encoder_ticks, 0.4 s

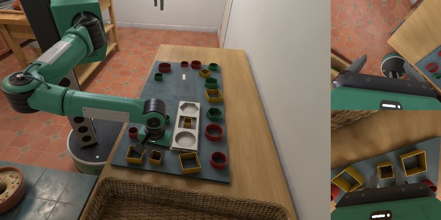R joints 95 126 -104 102 -96 81 -73, 179 -748 844, -1 0 -100, -77 64 0, 41. L joints 110 49 -96 95 104 -98 46, 602 293 1080, 0 0 -100, 0 -100 0, 110. Torso joints 580. Base. Camera 42 -1161 1448, 29 69 -66, 92 -39 0
3129,3484,861,3211,961,2968,1212,41,3299,2610,958,3124,3228,930,2566,110,580,0,0,2048

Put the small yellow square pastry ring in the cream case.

3132,3486,916,3218,972,3024,1212,35,3299,2610,958,3124,3228,930,2566,110,580,0,0,2048
